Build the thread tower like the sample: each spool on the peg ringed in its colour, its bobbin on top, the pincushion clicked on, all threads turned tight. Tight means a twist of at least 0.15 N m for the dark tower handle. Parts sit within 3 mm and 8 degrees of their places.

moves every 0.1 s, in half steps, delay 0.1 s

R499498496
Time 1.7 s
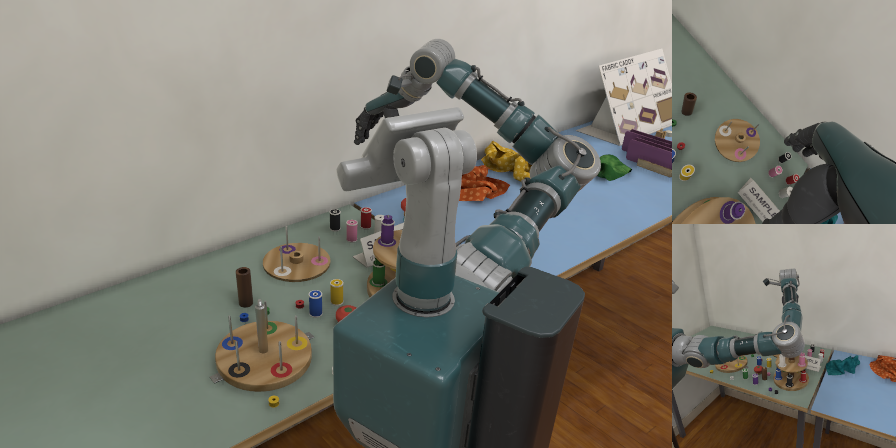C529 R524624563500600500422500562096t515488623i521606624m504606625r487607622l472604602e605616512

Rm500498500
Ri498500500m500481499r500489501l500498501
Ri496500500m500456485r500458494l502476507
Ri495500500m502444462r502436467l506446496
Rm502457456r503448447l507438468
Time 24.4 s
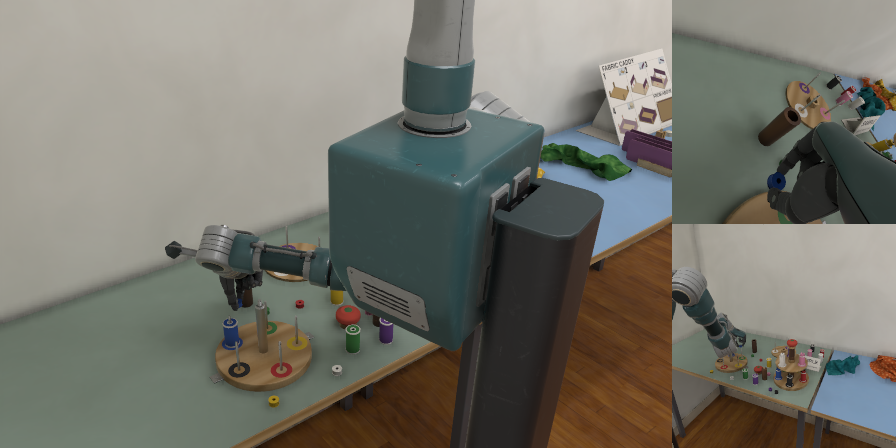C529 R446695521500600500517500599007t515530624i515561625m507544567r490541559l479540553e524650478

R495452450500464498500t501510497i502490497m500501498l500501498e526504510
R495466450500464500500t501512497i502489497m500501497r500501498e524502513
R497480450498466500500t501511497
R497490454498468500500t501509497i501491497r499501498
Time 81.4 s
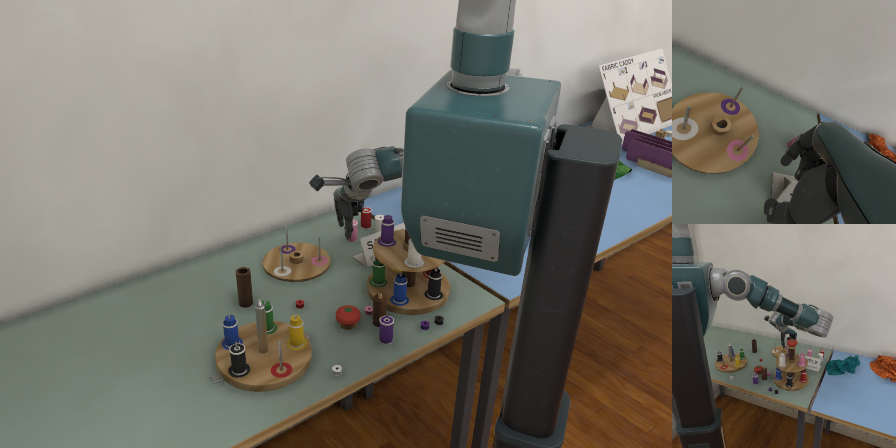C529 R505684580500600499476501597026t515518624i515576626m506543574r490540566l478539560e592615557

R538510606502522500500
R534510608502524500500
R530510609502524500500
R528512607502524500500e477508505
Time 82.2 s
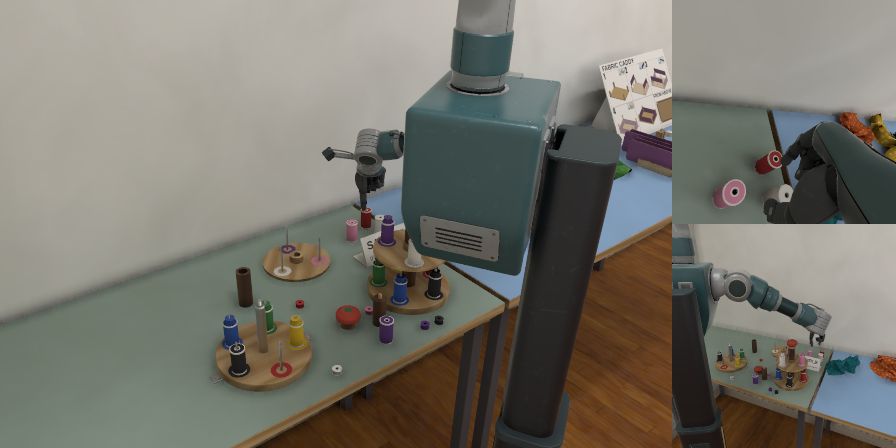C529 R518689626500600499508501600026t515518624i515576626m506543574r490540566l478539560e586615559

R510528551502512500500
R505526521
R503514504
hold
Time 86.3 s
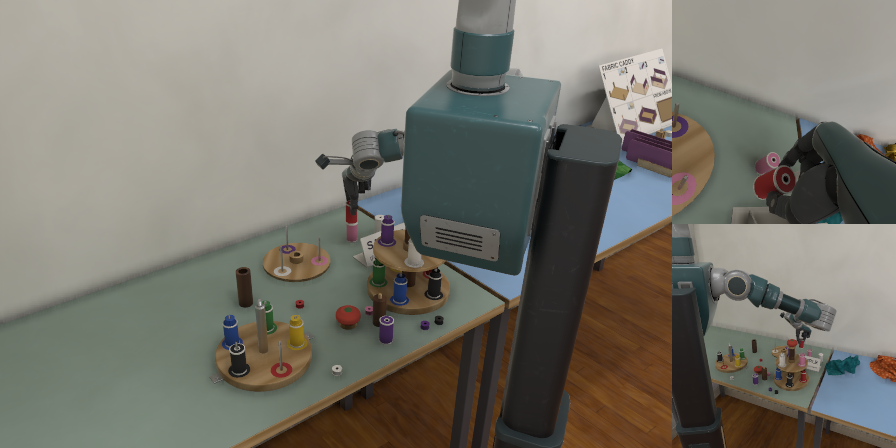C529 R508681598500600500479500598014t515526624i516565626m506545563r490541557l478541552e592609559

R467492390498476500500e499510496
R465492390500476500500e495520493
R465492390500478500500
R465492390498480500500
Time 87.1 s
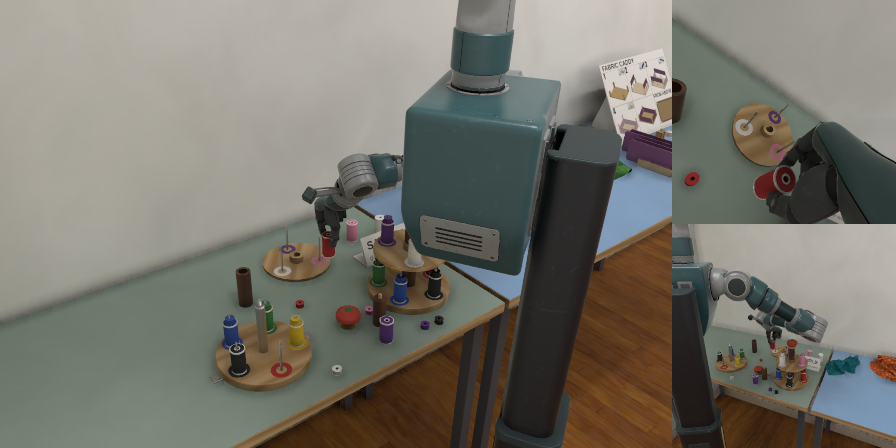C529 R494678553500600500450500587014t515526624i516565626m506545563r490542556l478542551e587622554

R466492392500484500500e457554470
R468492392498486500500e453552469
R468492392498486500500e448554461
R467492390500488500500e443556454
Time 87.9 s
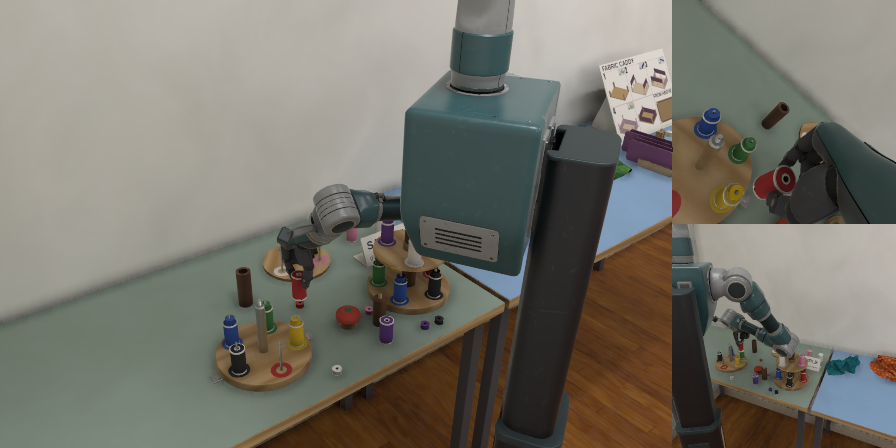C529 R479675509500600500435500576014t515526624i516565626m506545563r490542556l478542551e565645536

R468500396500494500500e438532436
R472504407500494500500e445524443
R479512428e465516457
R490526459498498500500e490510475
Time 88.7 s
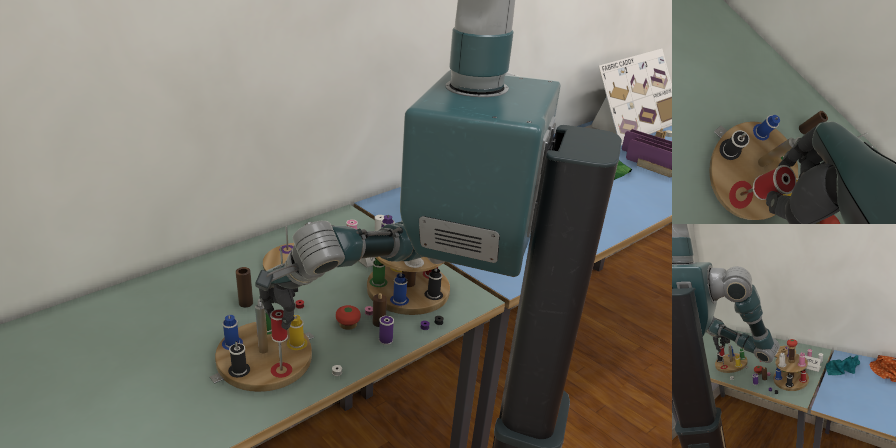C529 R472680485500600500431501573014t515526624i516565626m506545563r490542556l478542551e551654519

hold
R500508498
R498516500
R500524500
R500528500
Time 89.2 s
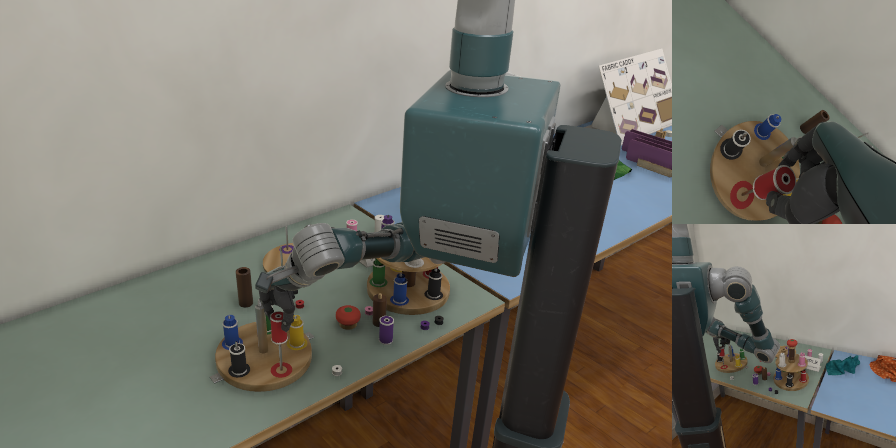C529 R472682485500600499431501573014t515526624i516565626m506545563r490542556l478542551e551654519

R502544498
R502560498
R502568498e514502500
R502564498e508500501
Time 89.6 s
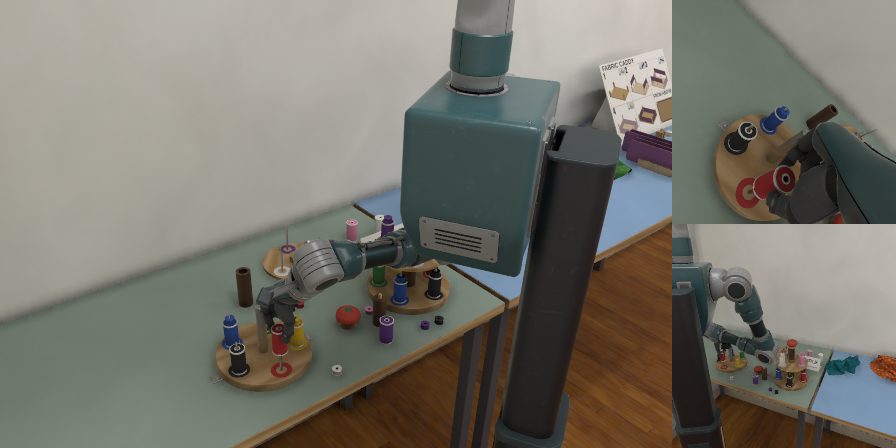C529 R472691486500600499431501573014t515526624i516565626m506545563r490542556l478542551e554655518

R502546498
R502526498
R501512496
hold
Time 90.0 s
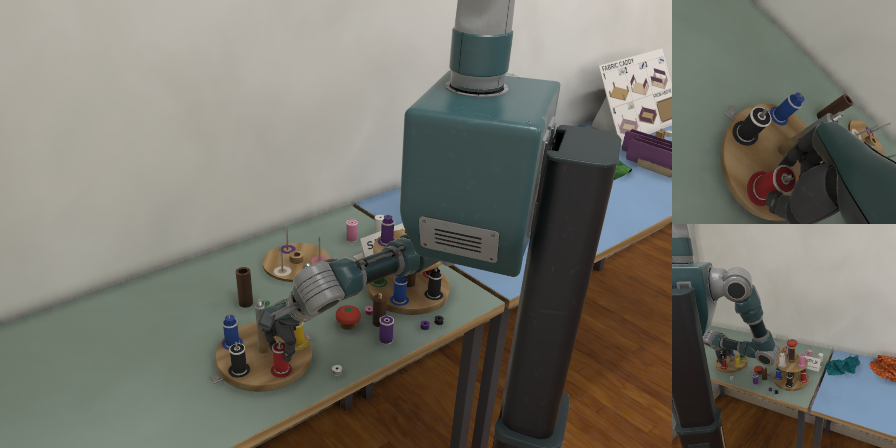C529 R472701486500600499431501573014t515526624i516565626m506545563r490542556l478542551e556655518

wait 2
R502500498t501506499i501493499
R502498498t501500500i500500501
Rt500499500i500501500
Rt500498500i500501500
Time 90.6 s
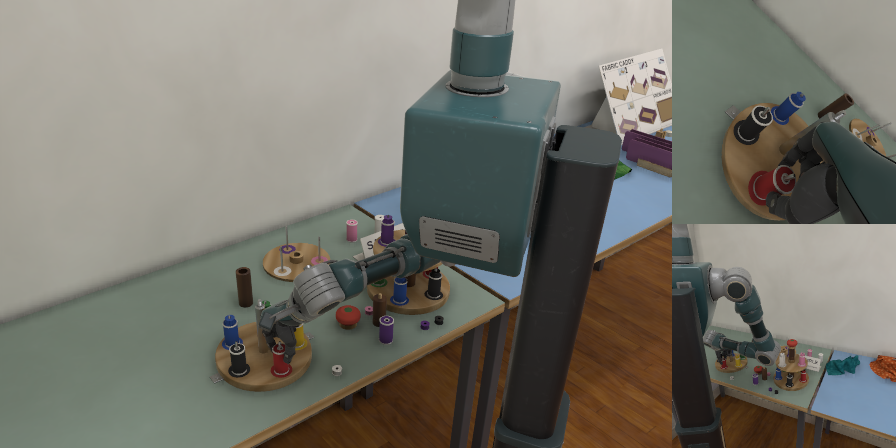C529 R472701485500600499431501573015t515525624i515566626m506545563r490542556l478542551e556655518

Rt500498500i500502499
Rt500497500i500503500
Rt500494500i500507500m500499504r500500503l500499502
Rt500496500i500506500m500498507r500499504l501497503
Rt500498500m500498508r501497505l501498505
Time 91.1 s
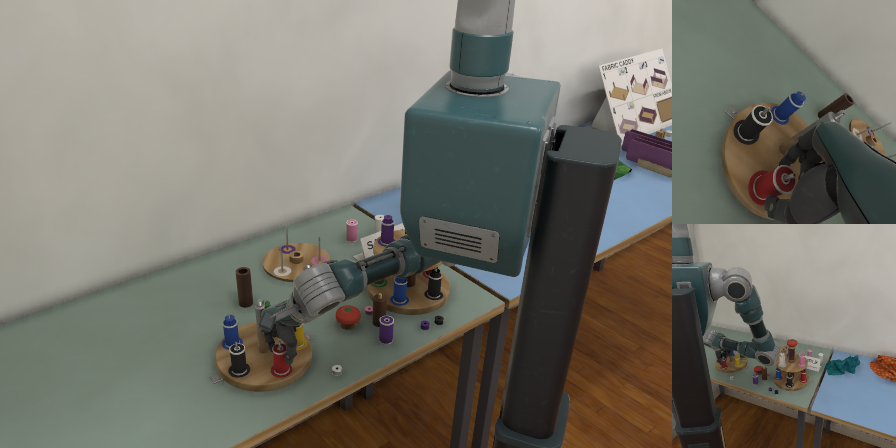C529 R472701485500600499431501573022t515521624i515571626m506544565r490542558l478541552e556655518

R500498498m500500506r500499505l501499503
R500486498m500501505r500500504l500500502
R500470498r500501503l500500502
R504452501r500500502
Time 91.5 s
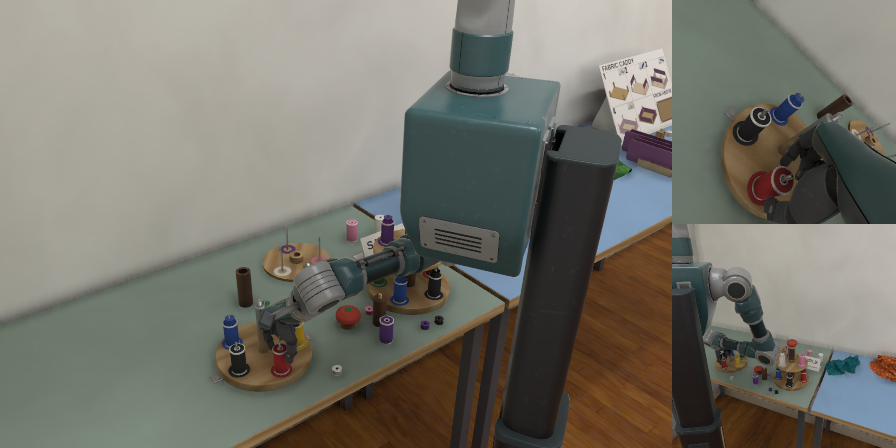C529 R472700485500600499431501573024t515520624i515574626m506543573r490540563l478539556e556655518

R509442507502502500500r500500502
R524450527502506500500l501500502
R539466547500510500500e532484538
R551480569500516500500e548478552
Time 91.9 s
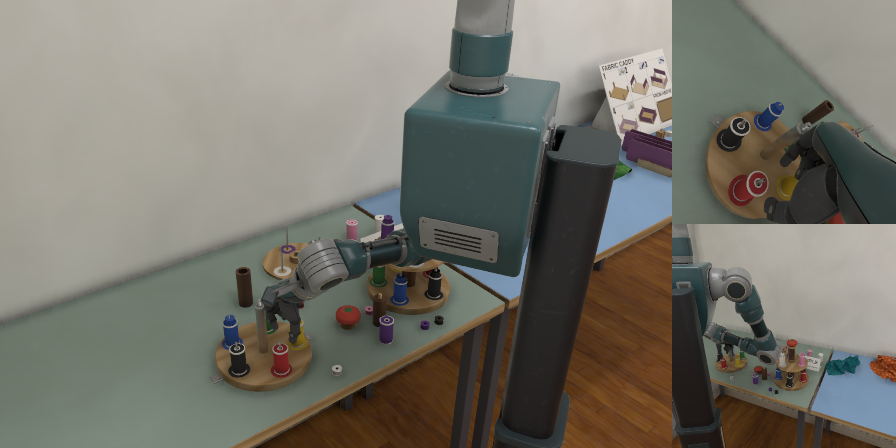C529 R475689489500600500433500574024t515520624i515574626m506544574r490540566l479539559e556654520

R551484583500518500500
R542498591500520500500
R530514595502520500500
R516526597502520500500e536468541
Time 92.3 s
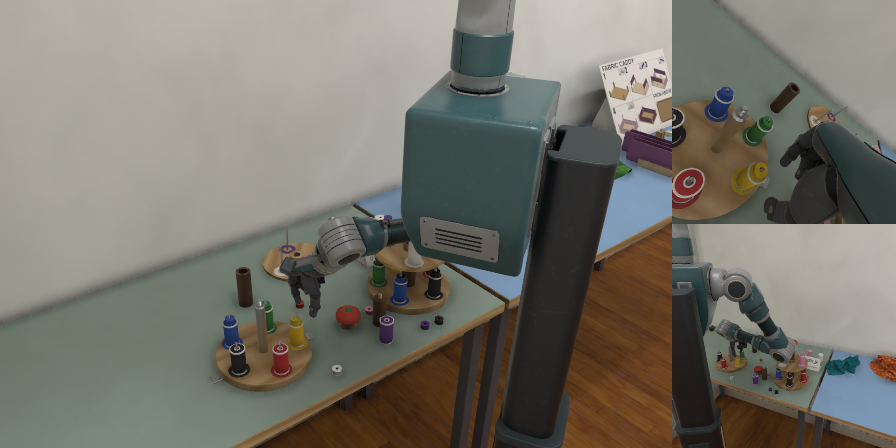C529 R484688507500600499444500583024t515520624i515574626m506544574r490541566l479539559e568649530

R504528598500518500500e524470539
R490528597500518500500e509476531
R480530594500518500500
R468530588502518500500
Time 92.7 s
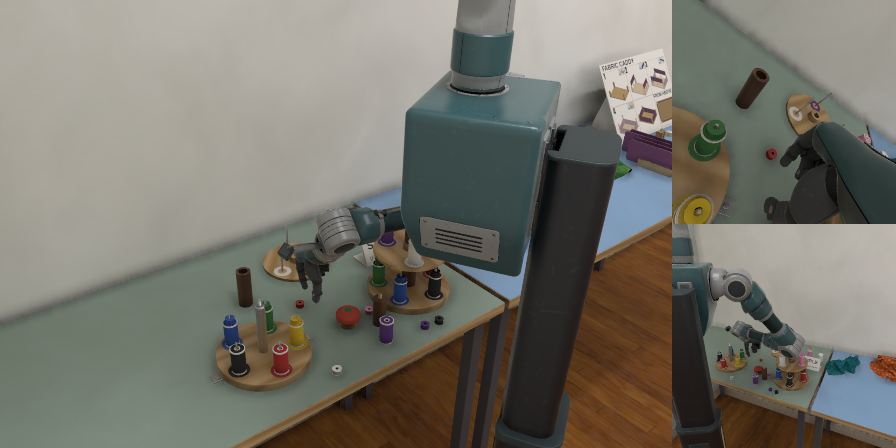C529 R484694528500600499455501589024t515520624i515574626m506544574r490541566l479539559e573643538

R465534578502516500500
R473534552500510500500
R486532528
R495520507502502502500
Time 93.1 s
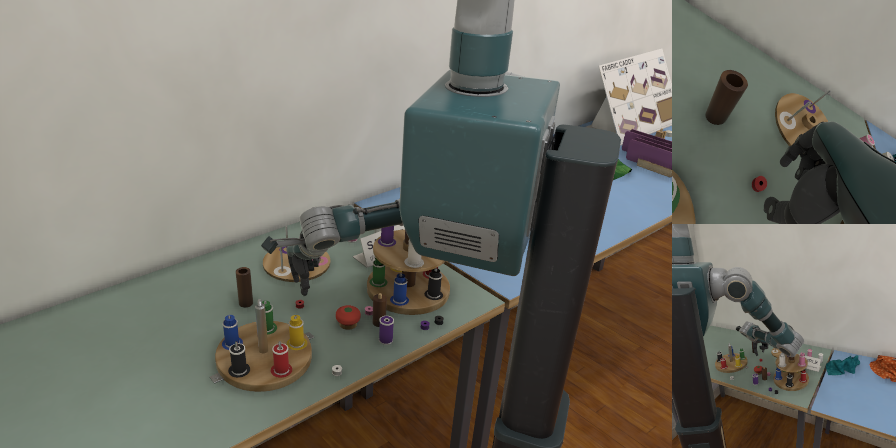C529 R478701543501600499464501593024t515520624i515574626m506544574r490541566l479539559e569643539

R500508500
hold
hold
R499514496t500502500i500497500
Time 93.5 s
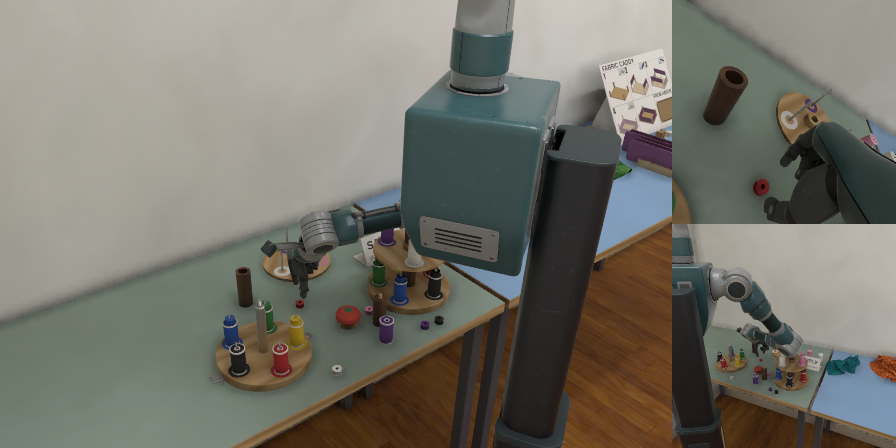C529 R478703543500600500465500593024t515520624i515574626m506544574r490541566l479539559e568644538

R499528496t500503499i500496499
R501540496t500508499i500492499m500500498r500500498l500500499
R502542498500500500500t500501500i500498500m500500501r500499500l500500501e495504495
R501536496t500504500i500495500m500500499r500500499l500500499
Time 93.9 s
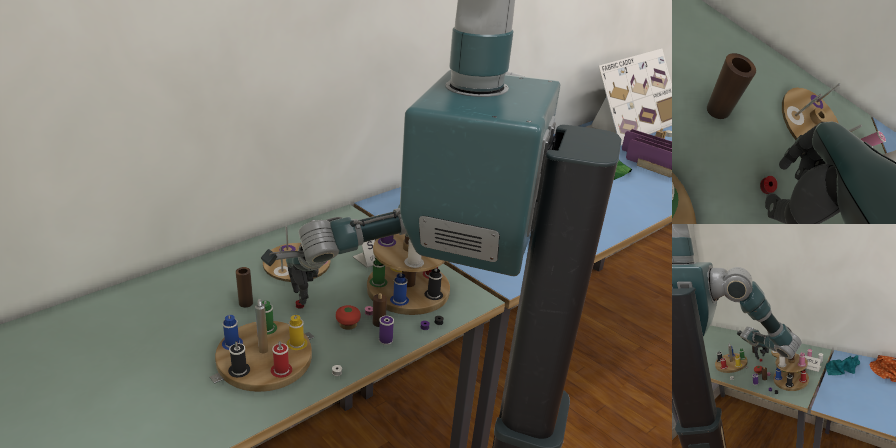C529 R478709543500600500464500593017t515524624i516569625m506544573r490541565l479539559e568645536

R500524498t500498501i500503501m500500501r500500501l500500501
R502512498i499502500
Rm500500501
R502502498t500499500i499504500
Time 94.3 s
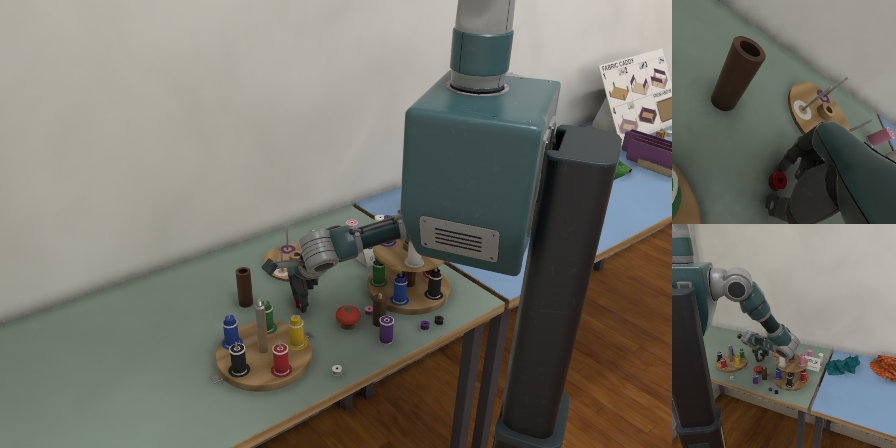C529 R478714543500600500464500593017t515524625i515568625m506543574r490540566l479539560e567646535

hold
Rt500504500i500499500
R502498498t500505500i500496500
R502496498
Rt500505500i500496500
Rt500505500i500496500
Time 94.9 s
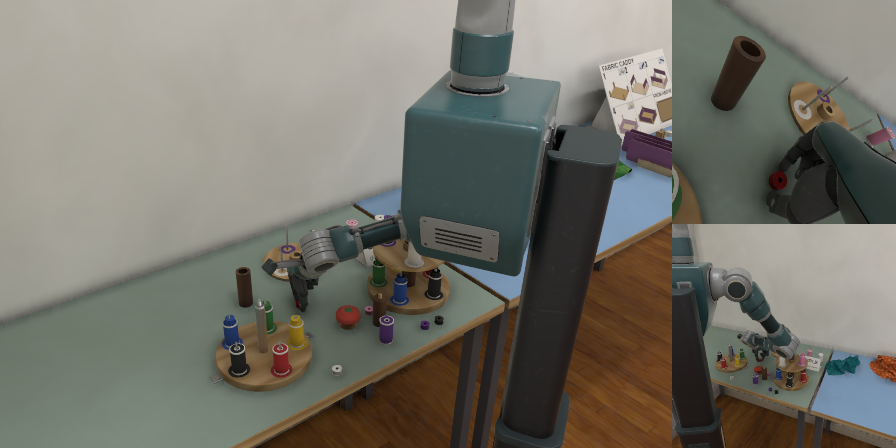C529 R478714543500600500464500593013t515528624i515567625m506543574r490540566l479539560e567646535

Ri500496500
Rt500505500i500496500
Rt500501500i500499500
Rt500504499i500496499l500500499
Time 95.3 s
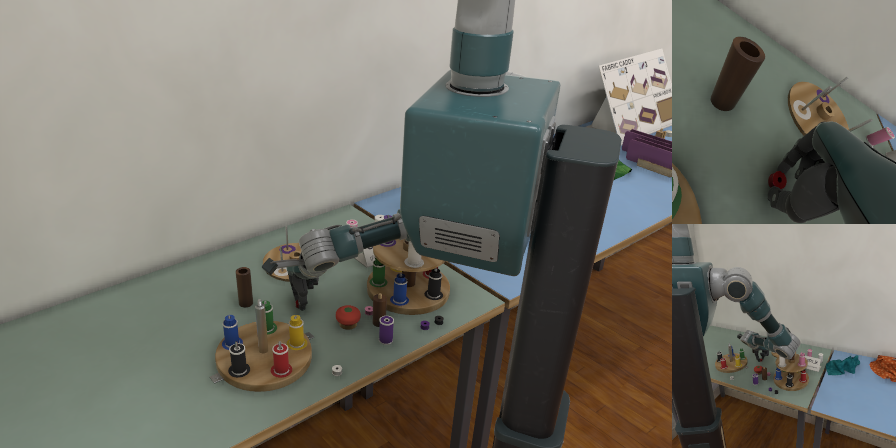C529 R478713543500600500464500593007t515532625i515563626m506544574r490540566l479539560e567646535

Rt501508497i502492497m500500497r500500497l500500497
Rt501511496i502489496l501500497
Rm500500497r500500497
R502496498t501511497m500500497r500500497l501501497
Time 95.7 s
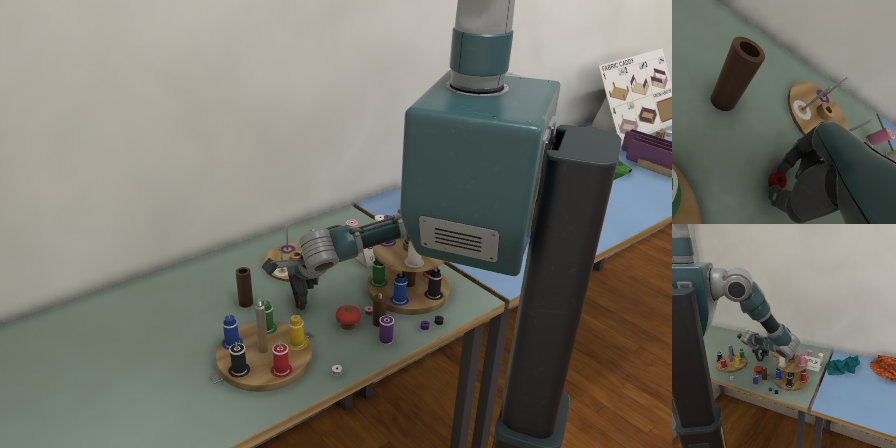C529 R478713543500600500464500593005t515533624i516562625m507544572r490540563l479539557e567646535

R503482493500498500500i501490498m500500497
R510464484500496500500m500500497r500500497
R522450458500488500500m500500497r500500497l500500498
R532442433500480500500
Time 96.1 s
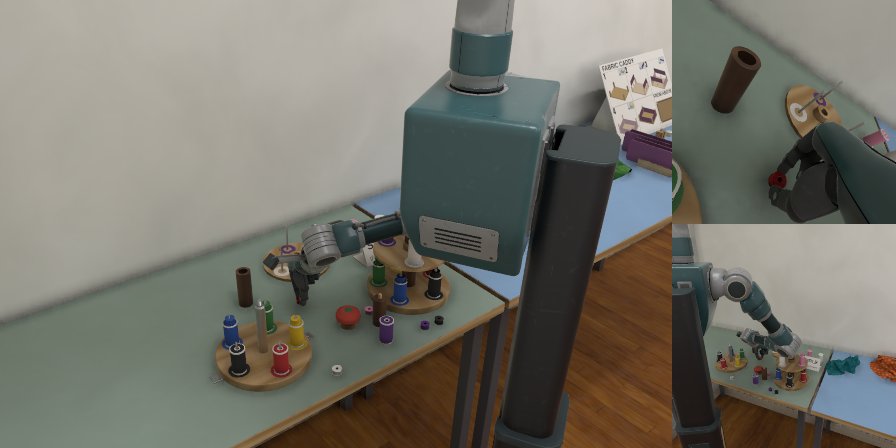C529 R479708541500600500462500593005t515533624i515562625m507544568r490540560l479540555e568645536

R536436416500476500500i502489496m500500497r500501497l500501498
R529434409500474500500e522488511
R518432406500472500500m500500497l500501498
R508434406500470498500
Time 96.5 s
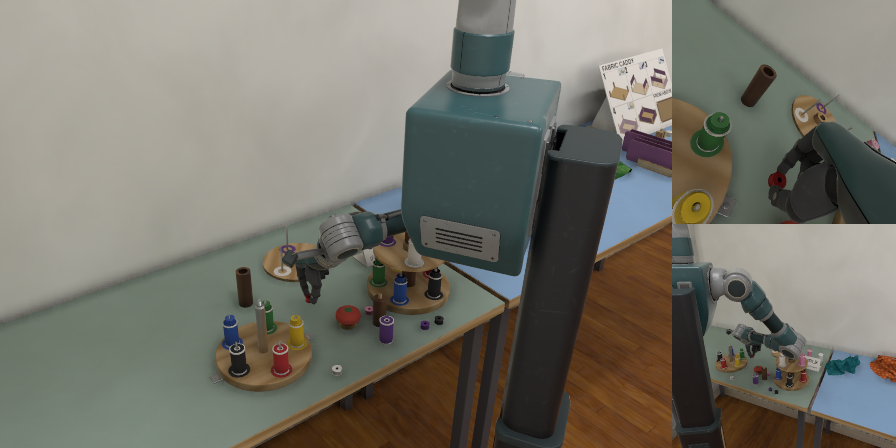C529 R485695524499600500447500585005t515533624i516562625m507544565r490541557l479541552e575643538

R495444400500468498500i501490497m500501498r499501499l500501499
R482460393500466500500
R466476392500464500500e447526471
R454488396500466500500r500501499e437526469
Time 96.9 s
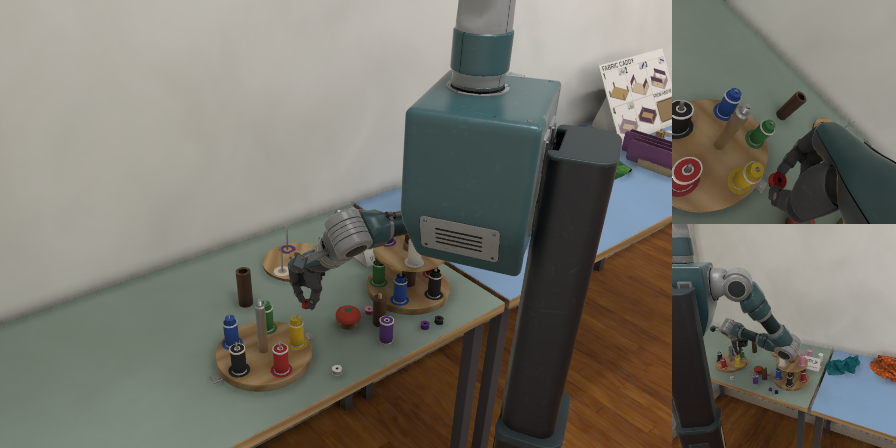C529 R484685503500600500428500570006t515533624i515562625m507545563r490542556l478542551e570646535

R448496411500470500500
R451504428498476500500
R467518454498484500500
R485528478
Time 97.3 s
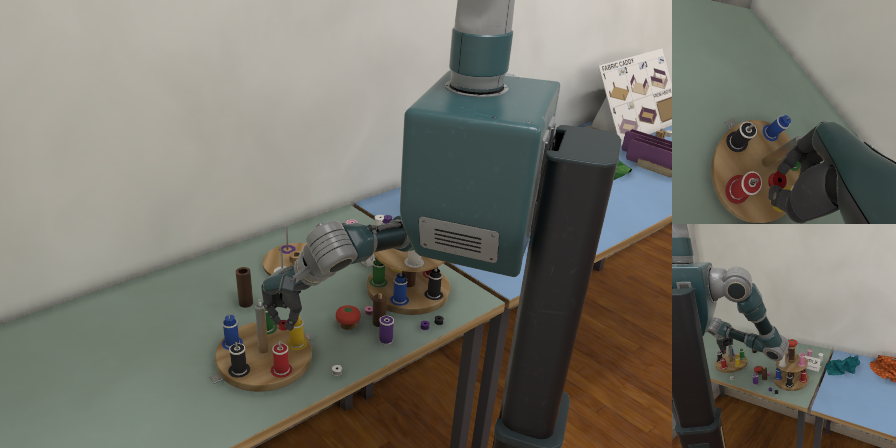C529 R473685487500600500416500554006t515533624i515562625m507545563r490543556l478542551e557651527

R497522492
hold
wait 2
R502502498
R502506498500498500500
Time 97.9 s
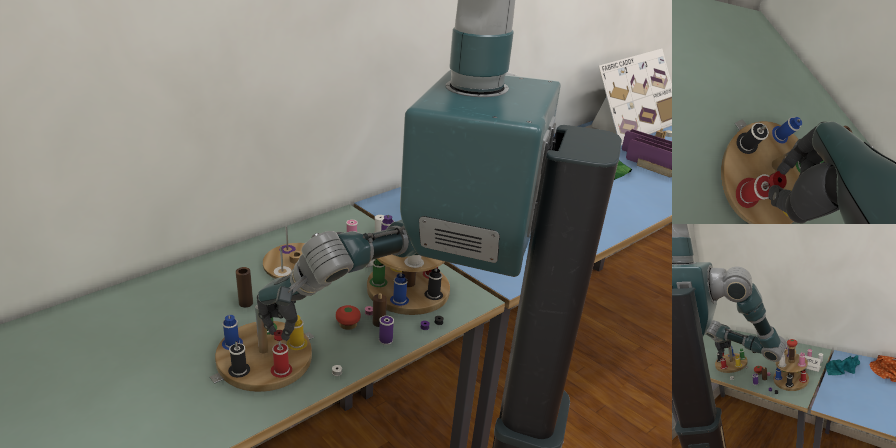C529 R472688485500600500415500553006t515533624i515562625m507545563r490543556l478542551e556652525

R502510498
R502512498
R502512498
R502512498
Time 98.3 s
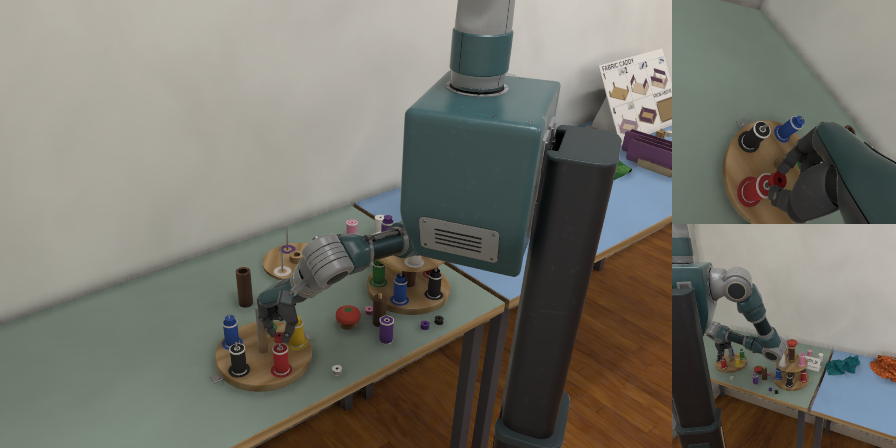C529 R472690485500600500415500552006t515533624i515562625m507545563r490543556l478542551e557652526

R500512498
R500510498
R500510498
R502512498
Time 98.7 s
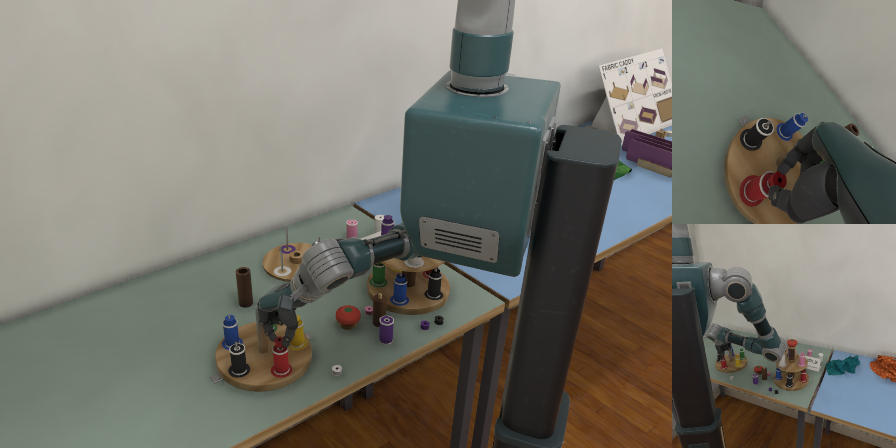C529 R472693485500600500415500552006t515533624i515562625m507545563r490543556l478542551e558652525

R502512498
R502510498
hold
hold
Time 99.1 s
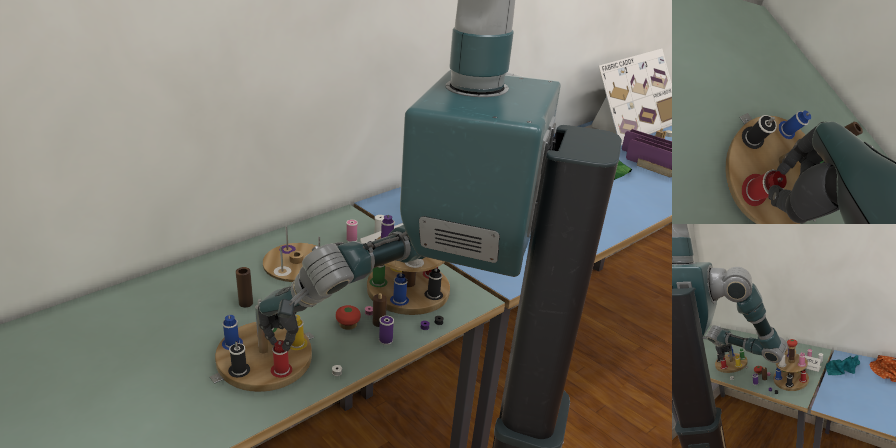C529 R472695485500600500415500552006t515533624i515562625m507545563r490543556l478542551e558652525

Rt502510497i502491497
Rt501505499i501495499
Rt500499500i499500500
Ri500501500
R500500498t500498500i500502500
Rt500498500i500502500
Rt500497500i500503500
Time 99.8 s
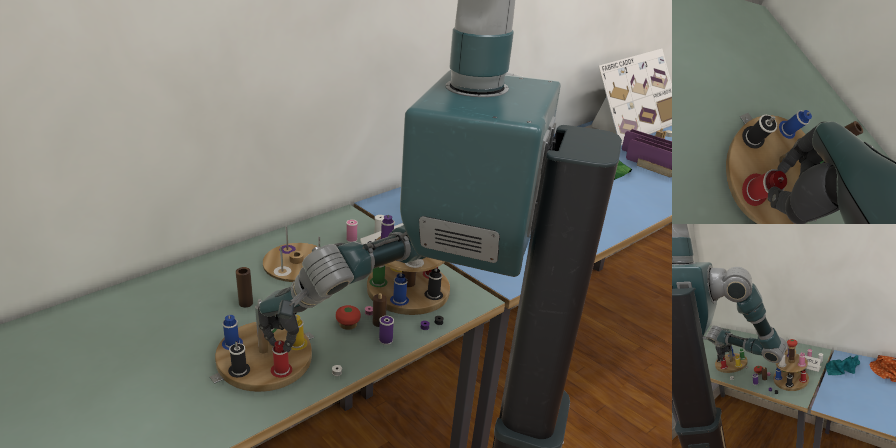C529 R472695485500600500415500552009t515531624i516564625m507545563r490543556l478542551e558652525

R502498498t500494500i500505500m500500502r500498503l500500502
Ri500504500m500498507r500498506l501498505
Rm500498508r500499505l500498503
R502492498500502500500t500497500i500502500m499499507r500500503l501498505e495496507
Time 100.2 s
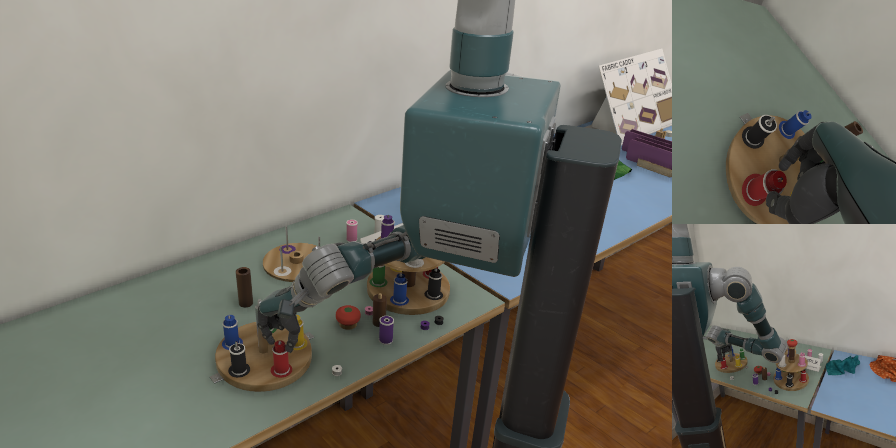C529 R472695485500600500415500552016t515525624i515569625m507543567r490541560l478541554e558652525

R504476499500504500500m499501505r500500502l500499504
R515464506502510500500m500500502r500500502l501499504
R535468515502522500500m500500502r500500502
R552478523500534500500r500500502
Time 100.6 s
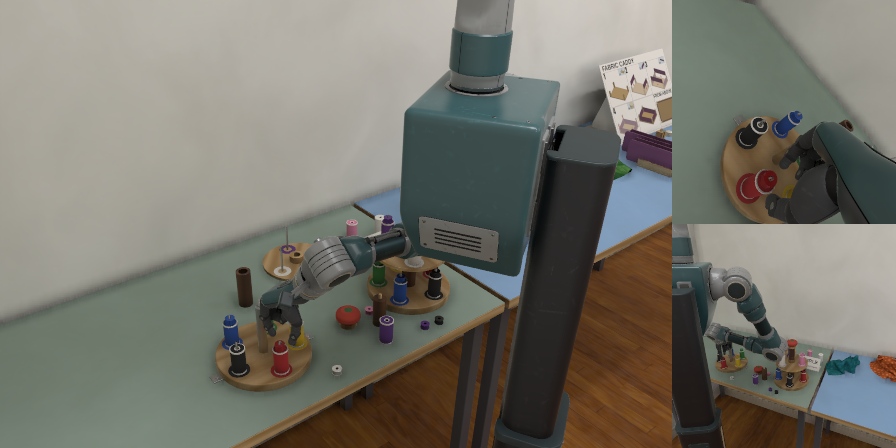C529 R474690486500600500418500557019t515523624i516570625m506543573r490541563l479539559e558652526

R561486527500540500500r500500502l500500501
R563490527500540500500m500501501r500500502
R563492529502540500500
R565494531502538500500e546496499
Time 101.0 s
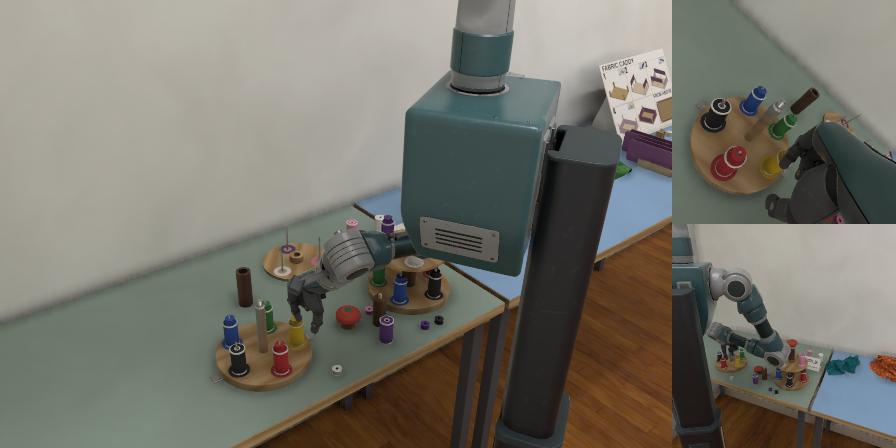C529 R486687492500600499436500577019t515523624i516571625m506543574r490541565l478539560e567652524

R570494534502538498500e549492503
R574496536500540498500e557488502
R578500537500540500500e563484501
R584504538502540500500e570478506
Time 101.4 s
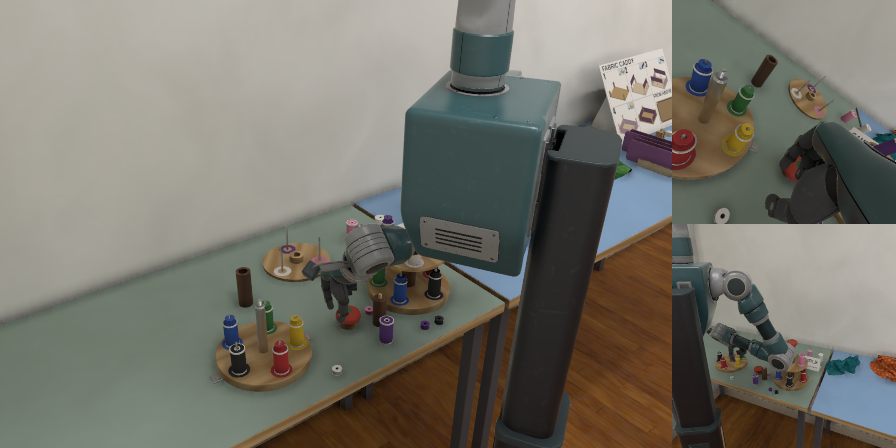C529 R501686500500600499460501592019t515523624i516571625m506544574r490541566l478539560e577651523

R589506543502540498500
R596506546502538498500
R600506548500536500500
R602508550500534500500e585434528
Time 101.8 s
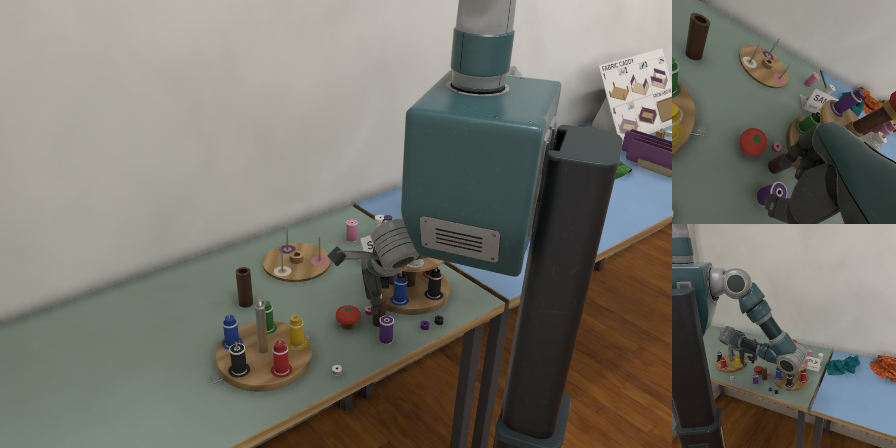C529 R520688509500600500487500599019t515523624i516571625m506544574r490541566l478539560e593645525

R602508550502530498500e580424535
R604508549502526498500e575410540
R604510549502522500500e568398547
R594522547500518500500
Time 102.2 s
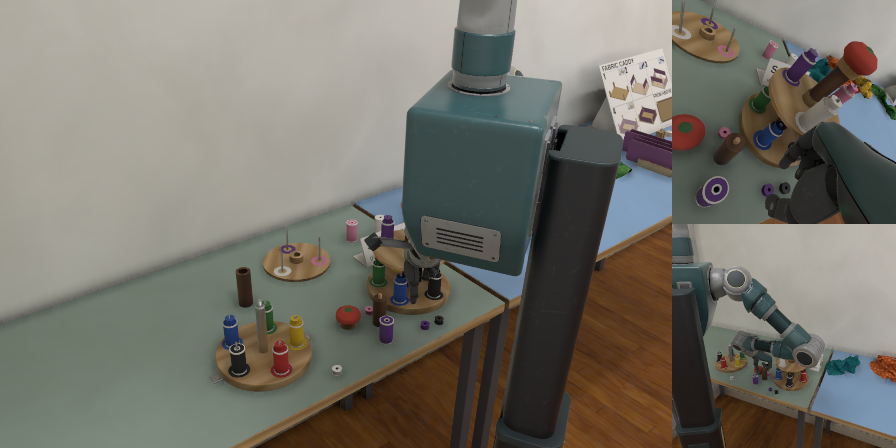C529 R542689520500600500508500600019t515523624i516571625m506544574r490541566l478539560e610629531

R576546537500512498500
R552560527
R528558512502502500500
R508542503
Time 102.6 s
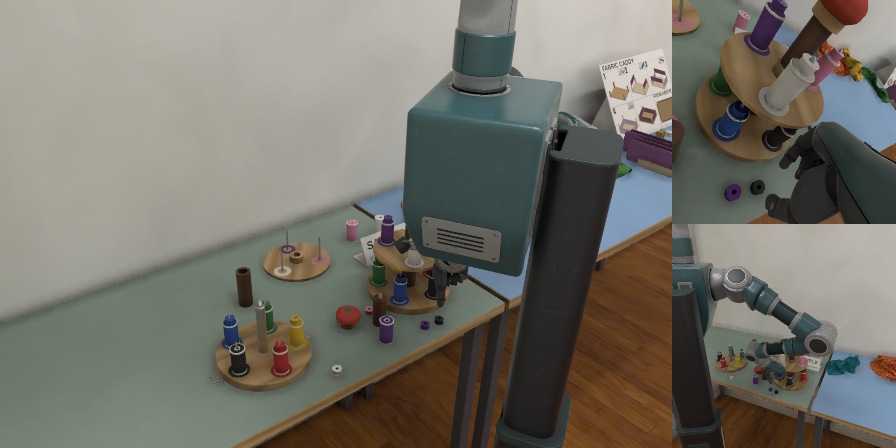C529 R557699528500600500515500599019t515523624i516571625m506544574r490541566l478539560e618615537

R500520498
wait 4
R498500498
R496500499
hold
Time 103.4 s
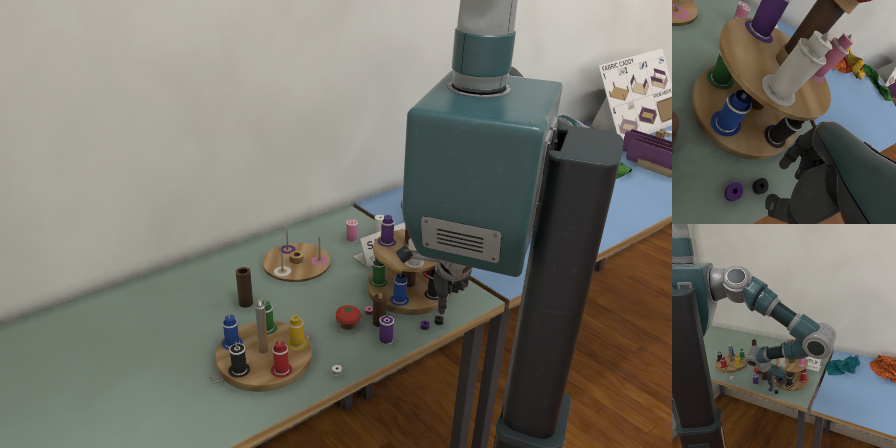C529 R557703528500600500516500599019t515523624i516571625m506544574r490541566l478539560e619617535

hold
hold
R498514498
R498530498
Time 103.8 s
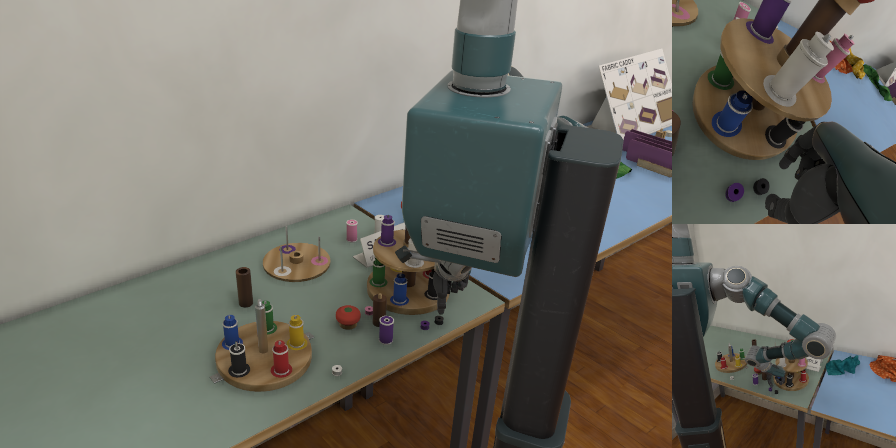C529 R557703528500600500516500599019t515523624i516571625m506544574r490541566l478539560e619617535

R498542498e493518491
R498544498
R498538498
R500526498
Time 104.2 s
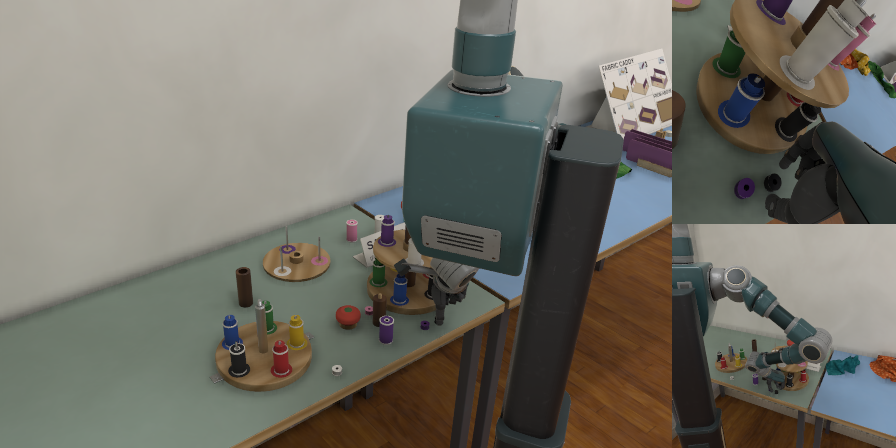C529 R557712528500600500516500599019t515523624i516571625m506544574r490541566l478539560e617621532

R500512498
hold
hold
Rt500505500i499496500
hold
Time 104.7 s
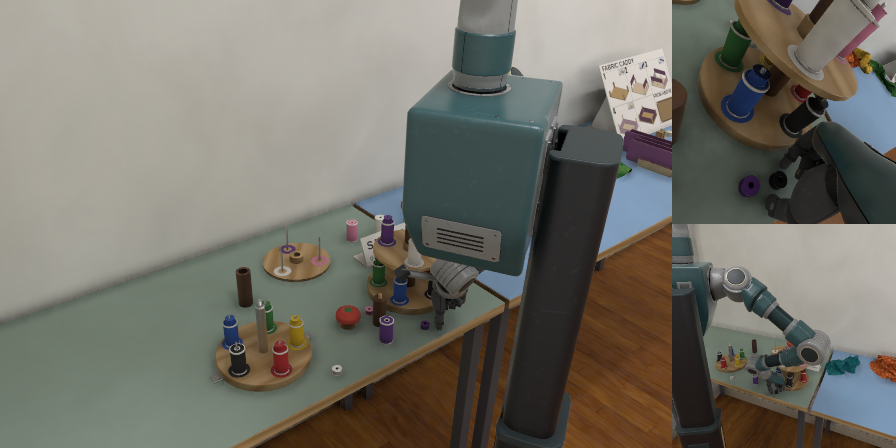C529 R557714528500600500516500599019t515523624i515570625m506544574r490541566l478539560e617623531

Rt500505500
Rt500504500i500495500
Rt500504500i501495500
Rt500504500i501495500
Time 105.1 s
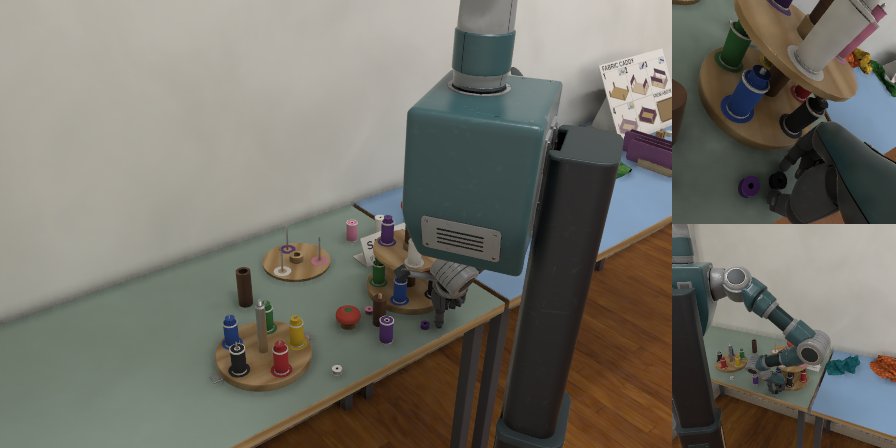C529 R557714528500600500516500599011t515529624i515567626m506544574r490541566l478539560e617623531

Rt500504500i501494500
Rt500504500i500494500
Rt500502499i500496499
Rt501506498i501492497m500500498r500500499l500500498
Rt501510497i502489496m500500497r500500497l501500497
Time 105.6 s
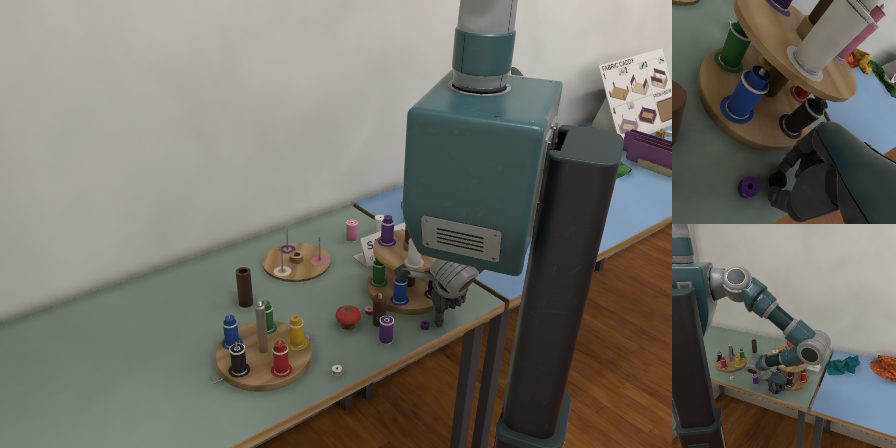C529 R557714528500600501516499599007t515532625i515564626m506544574r490541566l478539560e617623531

Rt501512496
R498492498i502490497m500500497r500500497l501501497
R496472499m500500497r500500497
R487446496t500509498i501491498m500500497l501501498
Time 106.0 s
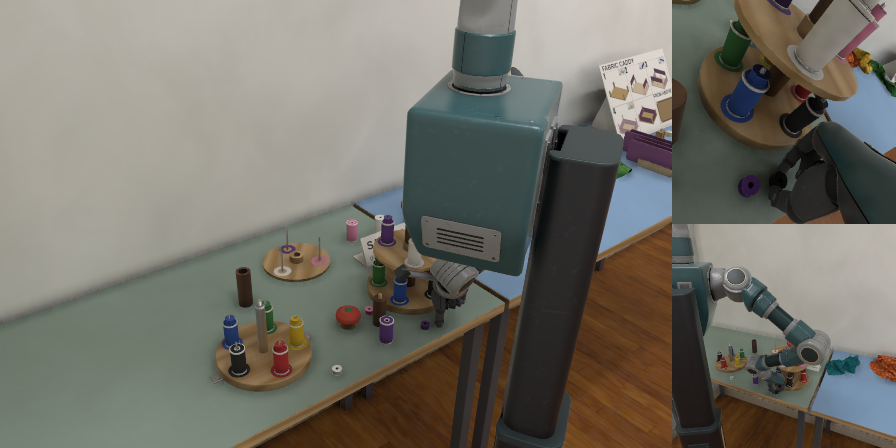C529 R557713528500600500516500599006t515533624i516563625m506544571r490541563l479539557e617622531

R474420490t500505499i500494499m500500497r500500497l500500498e496480525
R455412482500498500500t500504499i500495499m500500497l500500498
R438422475500494498500t500506498i501493498m500500497r500501498l500501498
R418444466500492498500t500508498i501492497m500500497r500501498
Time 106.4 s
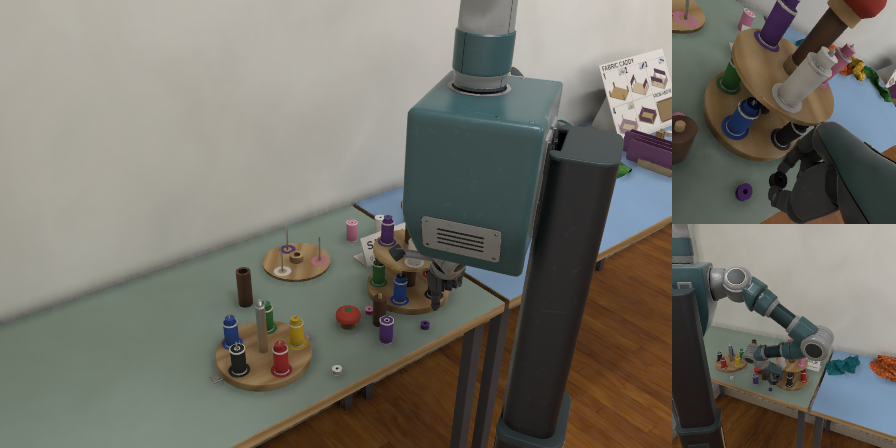C529 R552699526500600500515500599007t515532624i515563626m507544567r490541559l479540554e617620535

R403462458500488500500t500509497i501491497m500500497l500501499
R392470455500484500500t501510497i502490497m500501498r500501498l500501499e427586468
R390472456500482500500t501507499i501494499l500501499e413580472
R390474456500480500500t500504499i500496499m500500501r499501500e405572476
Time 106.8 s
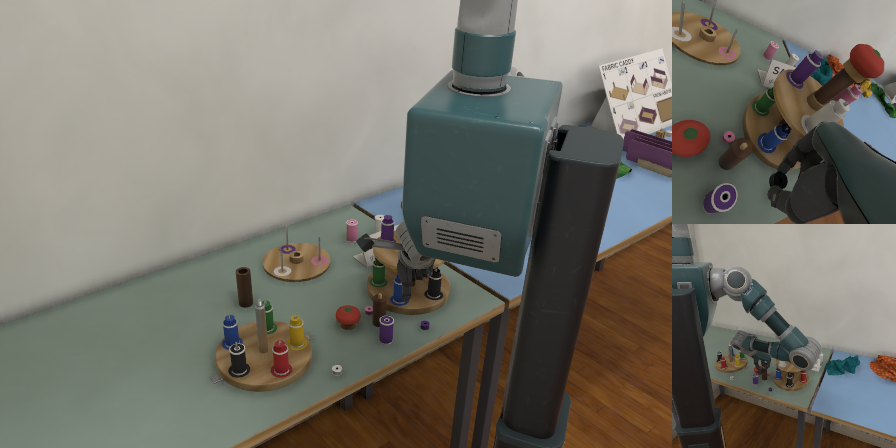C529 R534689518500600500507500600006t515532624i515563625m507544564r490542558l479541552e606635529

R392476455500478502500i500495499l500499501e409568461
R392474455500476502500m500499502r500500502e418564439
R394472455500472500500m500500502l501499502e419556433
R394472455500470500500t500505499e418544439
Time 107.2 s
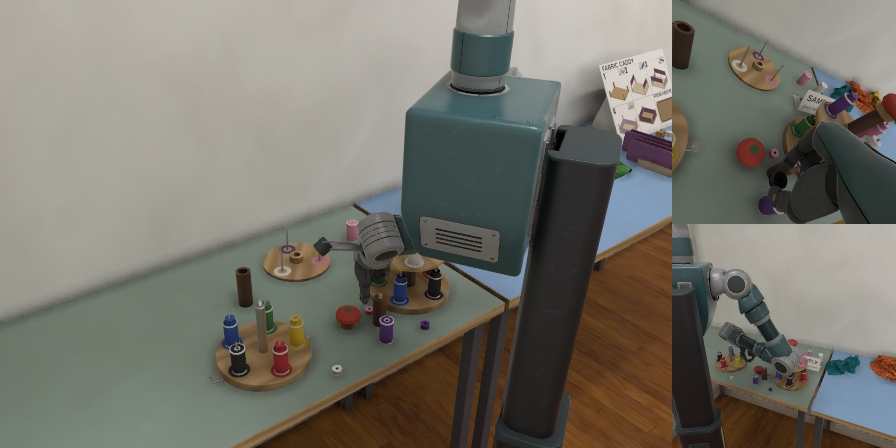C529 R511684510500600500491500600007t515532624i515563626m507544565r490542558l478541553e586650520

R394474455500468502500e411530461
R394474455500464502500t500506498i501494498
R394474455500462502500t500505499
R397474457500462500500t500506498i501493498
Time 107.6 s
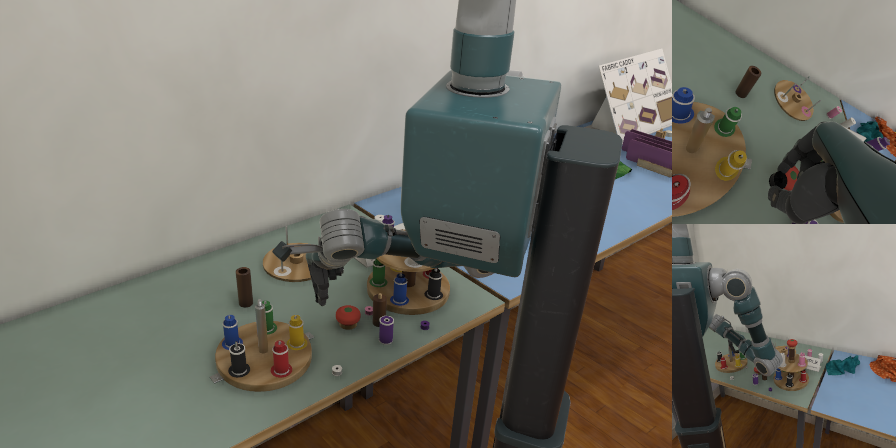C529 R489678501500600500469500595007t515532624i515563626m507544566r490542559l479541554e567657511

R402476456498460500500t500508498i501492498m500500499r500500499l500500499
R407488459498460502500t500509498i501491498m500500498r499501498l500501498
R413510460498460502500t500510497i501490497m500500497e443488508
R418534464500462502500t501511497i502489497r500501498
